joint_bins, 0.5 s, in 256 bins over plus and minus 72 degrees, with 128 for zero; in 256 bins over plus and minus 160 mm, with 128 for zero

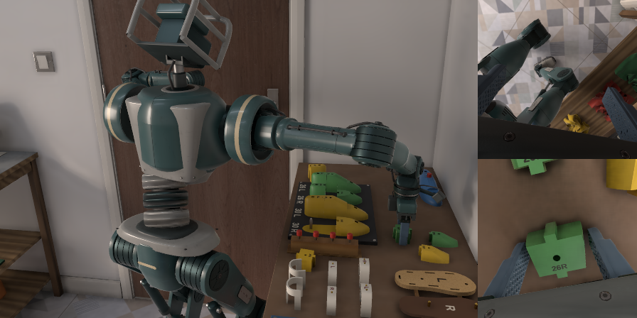R joints 66 103 -94 101 -90 63 -109, 269 -562 15, -1 1 -100, -95 -30 0, 67. L joints 96 41 -78 142 105 -96 147, 250 120 202, 0 -1 -100, 70 -71 1, 110. Torso joints 349. Base. Camera -965 -794 716, 79 49 -36, 51 -86 -4

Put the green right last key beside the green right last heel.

128 128 128 128 128 128 128 95 128 128 128 128 128 128 128 255 128 128 128 128
